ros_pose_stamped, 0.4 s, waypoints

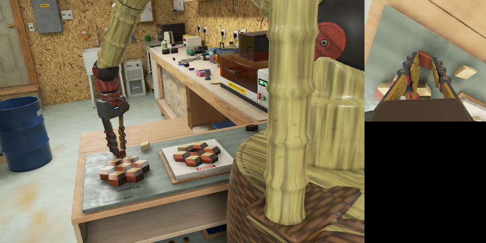R 747 132 50, 1 0 -100, 24 -97 0, 25. Base. Camera -221 449 499, 80 -49 -35, -55 -83 -7
pose: {position: {x: 0.7467, y: 0.1318, z: 0.0501}, orientation: {x: -0.993, y: -0.120, z: -0.004, w: 0.001}}
gripper: {position: 0.0247}
base: {forward: 0.0000, left: 0.0000, turn_left: 0.000}

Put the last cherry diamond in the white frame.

pose: {position: {x: 0.7343, y: 0.1198, z: 0.0902}, orientation: {x: -0.996, y: -0.089, z: -0.001, w: 0.000}}
gripper: {position: 0.0167}
base: {forward: 0.0000, left: 0.0001, turn_left: 0.000}
